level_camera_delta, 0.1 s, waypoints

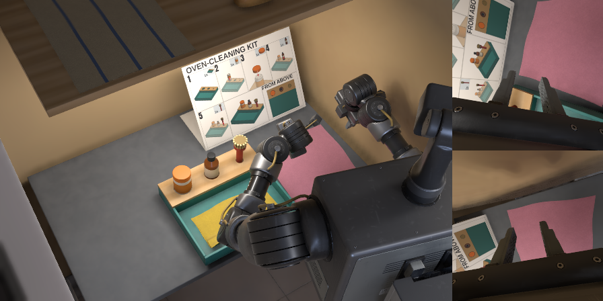R 391 1318 1228, 0 94 33, 44 30 -84, 40. L 202 1314 1135, 2 78 62, 41 56 -72, 40. Base. Camera 2306, 1 77 64, 100 -1 0

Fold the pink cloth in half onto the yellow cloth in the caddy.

R501569505477500494500 L499552503467500492500 B500500500
